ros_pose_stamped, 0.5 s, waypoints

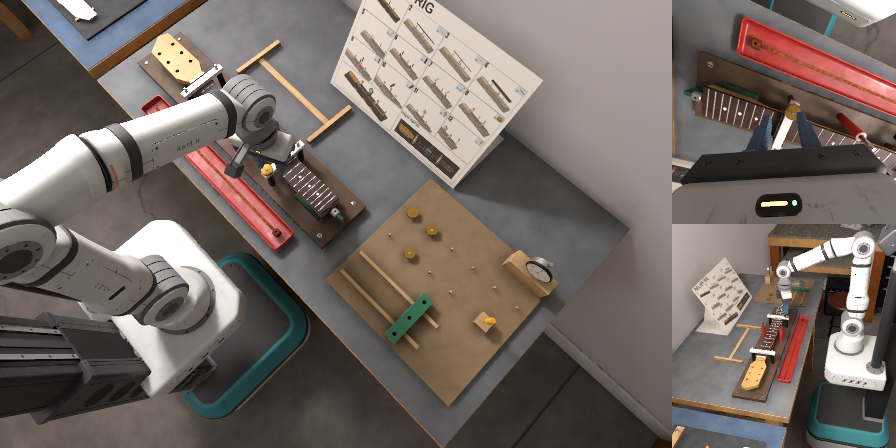R 410 16 112, 0 0 -100, -43 90 0, 36. Camera 251 -362 891, 20 23 -95, 72 -70 -2
pose: {position: {x: 0.4096, y: 0.0159, z: 0.1122}, orientation: {x: 0.220, y: -0.975, z: -0.001, w: 0.000}}
gripper: {position: 0.0357}

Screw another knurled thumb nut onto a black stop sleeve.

pose: {position: {x: 0.4621, y: -0.0653, z: 0.1004}, orientation: {x: 0.598, y: -0.801, z: 0.001, w: 0.000}}
gripper: {position: 0.0397}
